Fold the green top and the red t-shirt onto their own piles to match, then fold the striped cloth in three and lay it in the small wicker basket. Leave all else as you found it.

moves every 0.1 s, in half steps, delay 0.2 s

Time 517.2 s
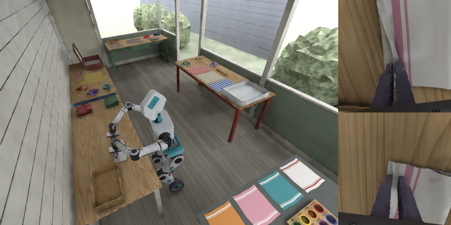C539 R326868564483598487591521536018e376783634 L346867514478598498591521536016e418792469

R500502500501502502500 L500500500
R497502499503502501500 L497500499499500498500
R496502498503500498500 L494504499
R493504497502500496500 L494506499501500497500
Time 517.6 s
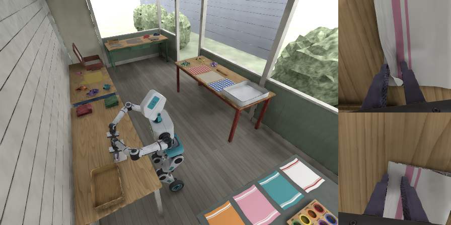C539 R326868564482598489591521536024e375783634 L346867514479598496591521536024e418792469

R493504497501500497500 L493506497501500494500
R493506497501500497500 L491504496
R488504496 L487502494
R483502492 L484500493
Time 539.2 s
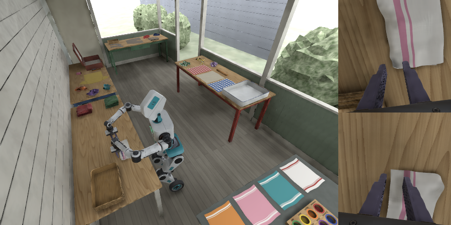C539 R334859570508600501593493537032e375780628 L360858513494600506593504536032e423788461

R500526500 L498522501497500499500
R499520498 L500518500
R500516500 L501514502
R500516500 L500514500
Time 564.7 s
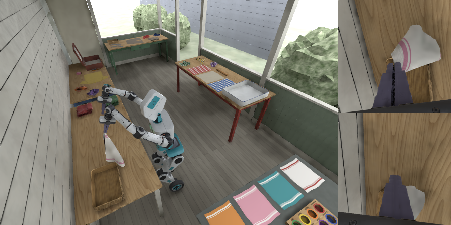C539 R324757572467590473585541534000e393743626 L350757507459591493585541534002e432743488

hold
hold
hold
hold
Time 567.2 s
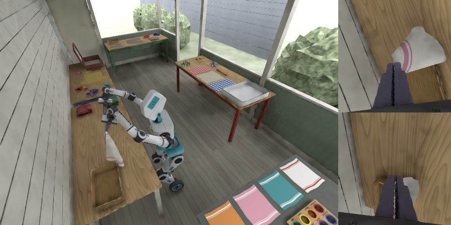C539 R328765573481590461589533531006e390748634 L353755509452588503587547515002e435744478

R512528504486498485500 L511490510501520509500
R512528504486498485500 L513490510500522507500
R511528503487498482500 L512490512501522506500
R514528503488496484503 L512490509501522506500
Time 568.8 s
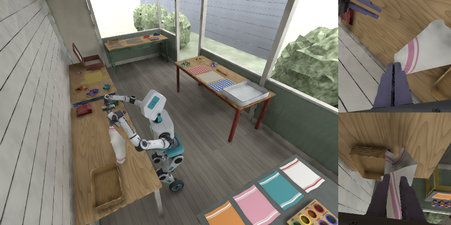C539 R338788576522566428595502531020e385774654 L364746518446575539566566465002e440751460

R509512492492492495500 L507494507504522502500
R509510492492492495500 L507494507504522502500
R509512492492492495500 L508494509504522502500
R511512491492492495503 L507494507504522502500
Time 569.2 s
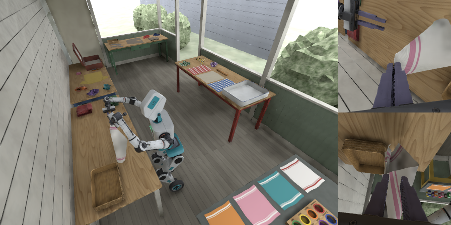C539 R341791575529560425593499536023e384778655 L366744519452572550558569456002e439753459

R511512491492492495500 L507494507504522502500
R509510492491492496500 L508494509504522502500
R509512492491492496500 L510494508504522502500
R509510492492492495503 L509494506504522502500
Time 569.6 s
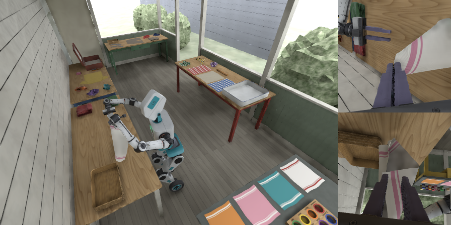C539 R343794573536554424591498542026e383781654 L368743521459570559548571449002e437755460

R509512492492490495500 L509494506504522502500
R511512491492490495500 L507494507504522502500
R509512492492492495500e497508495 L507494507504522502500e495494515
R509510492492492495503e497506495 L509494506504522502500e495492515
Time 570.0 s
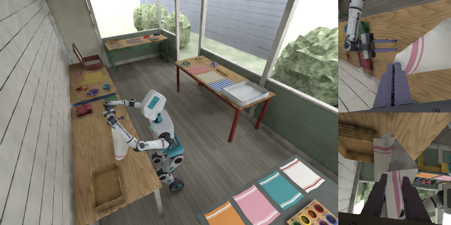C539 R345797571543548423587498548029e382785652 L370741523470567568537574443002e434756463

R509510492492492495500 L510492505504522502500
R509512492492492495500 L509494506504522502500
R510512494491492496500 L509494506504522502500
R510510494491492496500 L510494505502522503500
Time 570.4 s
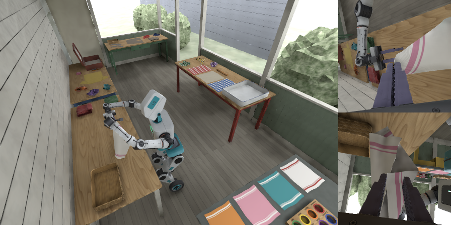C539 R347799569549542424585498553032e381786651 L372740524480565573527576441002e433755466

R509512492492492495500 L510494505502522503500
R509512492492492495504 L509494506504520502500
R509508495493494497500 L508496505503514501500
R505504497496496498500 L504498502500510500500
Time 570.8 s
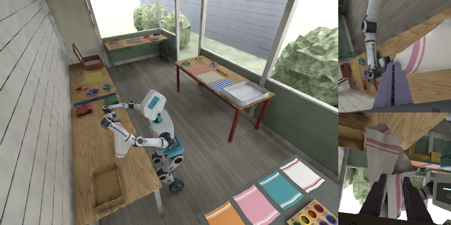C539 R349801567555535424581499559032e380790649 L374739525492562578514578439002e430752473

R503504498 L504498502500508500500
R503504498497498499500 L505504509499510498500e509480518
R503504498496496498500 L506504506500510500500e515474517
L501492497502504503500e515474517
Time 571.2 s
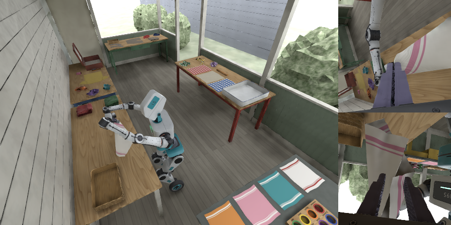C539 R350802567557533425580500560036e379791648 L375739526498562579510578439002e430750478

R501502497 L499492494e508486509
Le502496503
L499500498
hold
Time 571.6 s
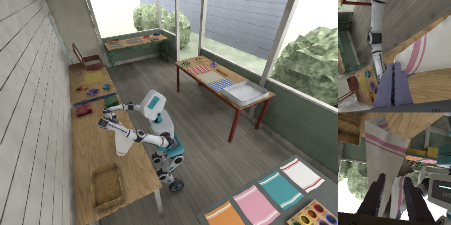C539 R350803566559531425579500562036e379792647 L375738526499562579507579439002e432745481

hold
hold
hold
hold
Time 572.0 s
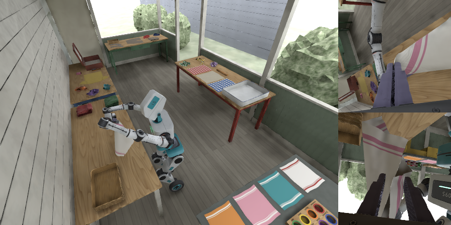C539 R350803566559531425579500562036e379792647 L375738526499561579507579439002e432745482

hold
hold
hold
hold
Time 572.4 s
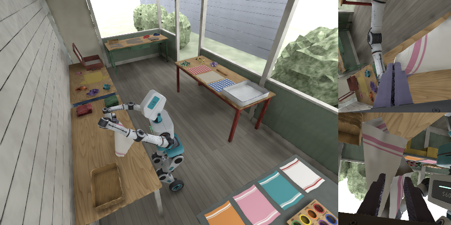C539 R350803566559531425579500562036e379792647 L375738526499562579507579439002e432745482

hold
hold
hold
hold
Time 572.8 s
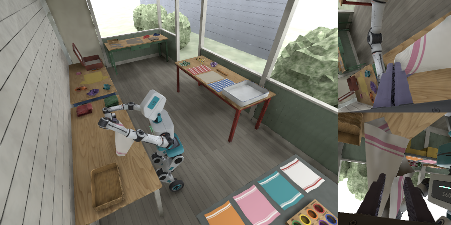C539 R350803566559531425579500562036e379792647 L375738526499562579507579439002e432745482

hold
hold
hold
hold
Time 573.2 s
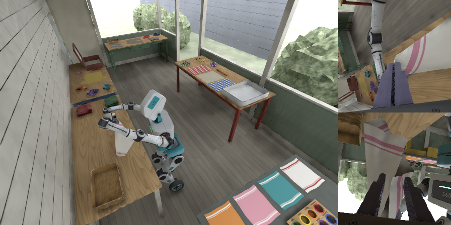C539 R350803566559531425579500562036e379792647 L375738526499562579507579439002e432745482

hold
hold
hold
hold
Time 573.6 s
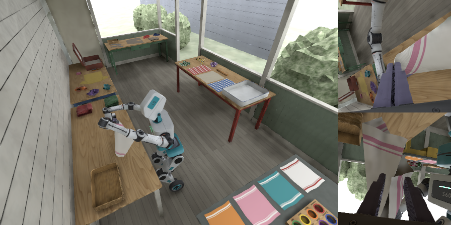C539 R350803566559531425579500562036e379792647 L375738526499562579507579439002e432745482

hold
hold
hold
hold
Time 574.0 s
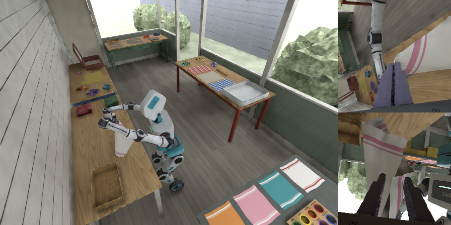C539 R350803566559531425579500562036e379792647 L375738526499562579507579439002e432745482

hold
hold
hold
hold
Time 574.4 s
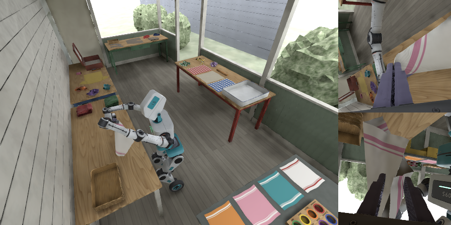C539 R350803566559531425579500562036e379792647 L375738526499562579507579439002e432745482

hold
hold
R513494487500496500500
R525488473500492500500
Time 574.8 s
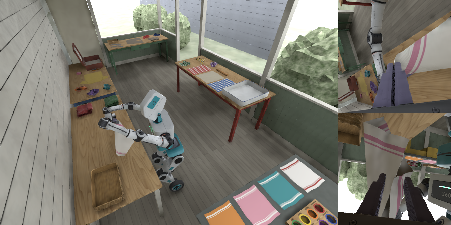C539 R350803566559531425579500562036e379792647 L375738526499562579507579439002e432745482

R528486466500490500500
R528486466500490500500
R528486466500490500500
R527486467500492500500
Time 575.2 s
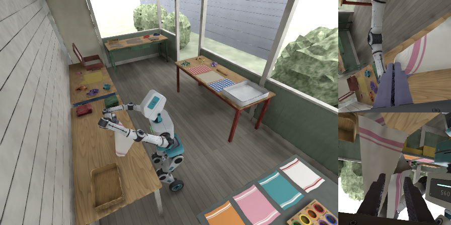C539 R356800560564531430574500567036e378791644 L375738526499562579508579439002e432745482

R528486466500492500500
R526488470499492498500
R516492481
R506498494500498500500
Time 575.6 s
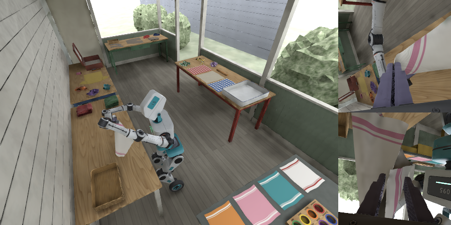C539 R362797553568531434570499572036e376790640 L375738526499562579507579439002e432745482

hold
hold
hold
hold
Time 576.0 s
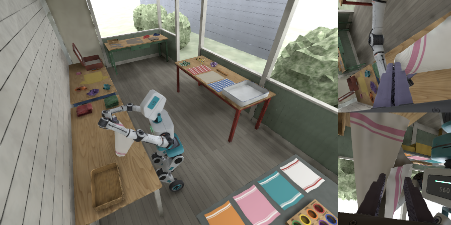C539 R363797552569531435569499572036e376790640 L375738526499562579507579439002e432745482

hold
hold
hold
hold
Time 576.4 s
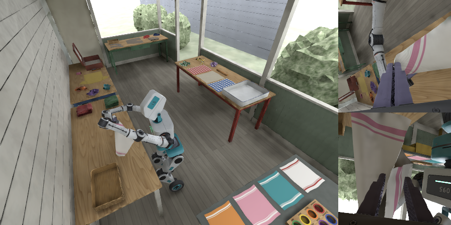C539 R363797552569531434569499572036e376790640 L375738526499562579507579439002e432745482

R508504498500500500505
R515508493500500500509e507498515
R519510493
R519510493500500500505
R519512493
R518510491
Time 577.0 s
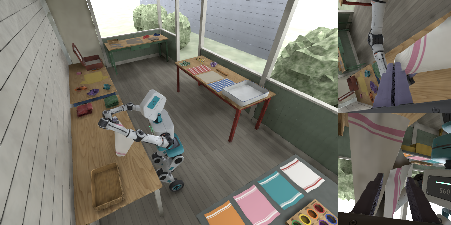C539 R365798551569531434569500572045e377790642 L375738526499562579507579439002e432745482

R515508491
R513506487
R512506485
R513506487
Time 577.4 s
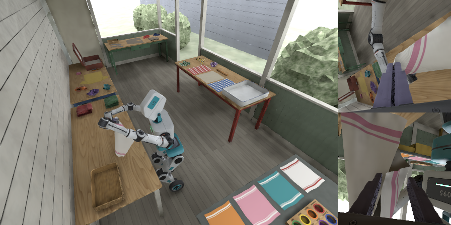C539 R370801549569531434569499572050e377792644 L375738526499562579507579439002e432745482

R513506487
R513506487
R513506487
R512504488
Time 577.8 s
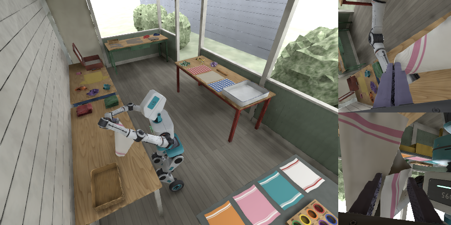C539 R372802546569531434569499572050e377792644 L375738526499562579508579439002e432745482

R512502493
R513502494
R511502495
R511500498
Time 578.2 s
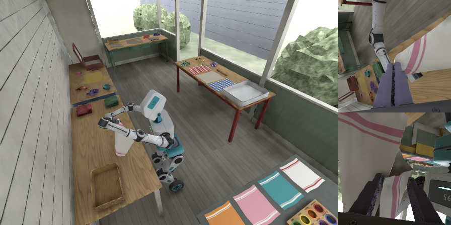C539 R375803544569531434569499572050e378793644 L375738526499562579507579439002e432745482

hold
R502500499
hold
hold
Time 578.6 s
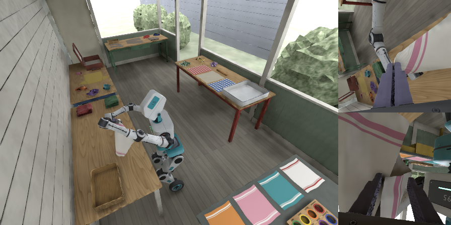C539 R377803543569531434569499572050e378793645 L375738526499562579507579439002e432745482

hold
hold
hold
hold
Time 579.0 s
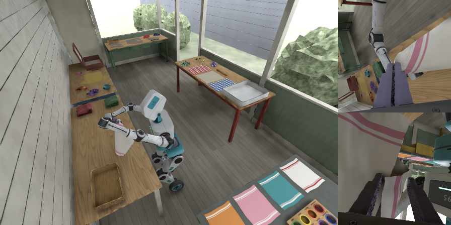C539 R377803543569531434569499572050e378793645 L375738526499562579507579439002e432745482

hold
hold
hold
hold
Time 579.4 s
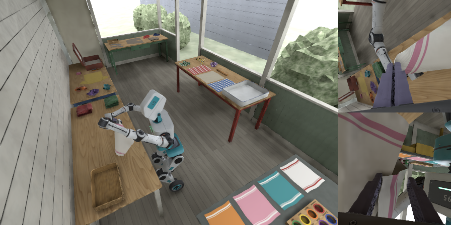C539 R377803543569531434569499572050e378793645 L375738526499562579507579439002e432745482

hold
hold
hold
hold
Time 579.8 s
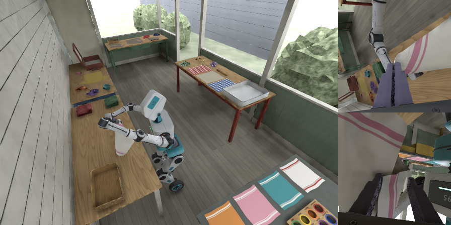C539 R377803543569531434569499572050e378793645 L375738526499562579507579439002e432745482

hold
hold
hold
hold
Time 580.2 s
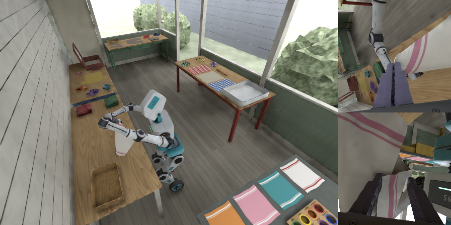C539 R377803543569531434569499572050e378793645 L375738526499562579507579439002e432745482

hold
hold
hold
hold
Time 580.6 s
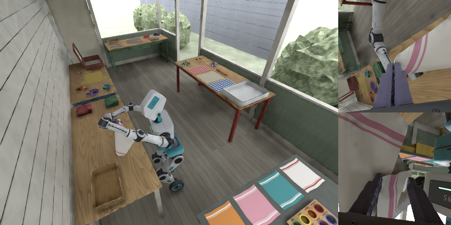C539 R377803543569531434569499572050e378793645 L375738526499562579507579439002e432745482

hold
hold
hold
hold
